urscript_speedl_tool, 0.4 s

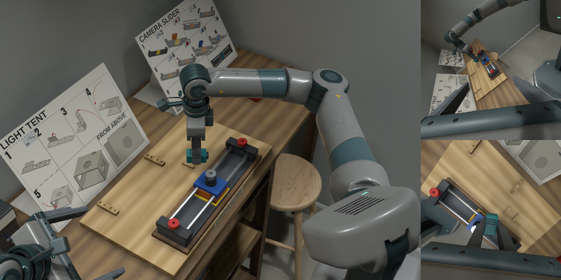R -34 1037 1004, 0 100 1, -2 -1 100, 31. L -211 829 569, 41 62 67, 55 41 -72, 128. Base. Camera 1983, 0 70 72, 100 0 0

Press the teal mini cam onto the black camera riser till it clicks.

speedl(in_tool([-0.079, -0.068, -0.036, 0.01, -0.02, 1.02]), a=5) # right
rq_move(254) # right
speedl(in_tool([0.000, 0.000, 0.000, 0.00, 0.00, 0.00]), a=5) # left
rq_move(0) # left
set_base([0.000, 0.000, 0.000])
